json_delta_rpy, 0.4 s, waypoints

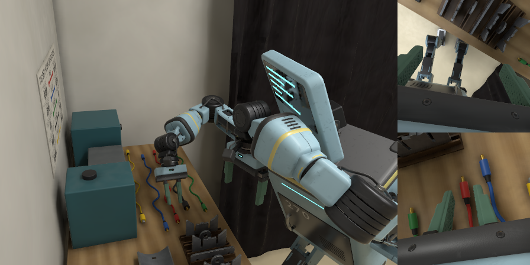R 392 -358 929, 19 59 -79, 94 -34 -3, 28. L 359 -69 1132, 0 0 -100, 0 -100 0, 110. Base. Camera 898 439 1615, -55 -73 -41, -81 58 4

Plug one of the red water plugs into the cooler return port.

{"right": {"position": {"x": 3.0, "y": 14.7, "z": -53.3}, "rotation": {"roll": -0.4, "pitch": -0.1, "yaw": 0.0}, "grip": 0.25}, "left": {"position": {"x": 0.1, "y": 0.0, "z": 0.0}}}
